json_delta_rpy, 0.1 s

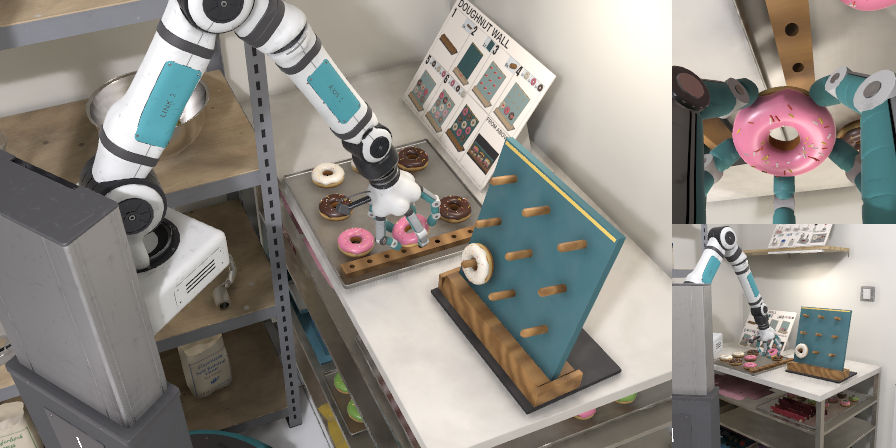R 486 -287 95, 27 -22 -94, 94 -16 31, 69, tips 0 -42 146, 40 -13 147, 25 35 147, -25 35 146, -40 -13 146. Base. Camera -563 -835 1146, 62 43 -66, 54 -84 -3

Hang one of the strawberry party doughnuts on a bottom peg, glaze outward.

{"arm": {"position": {"x": -16.2, "y": -12.6, "z": 3.3}, "rotation": {"roll": -2.3, "pitch": -3.0, "yaw": 1.1}, "grip": 0.35}}
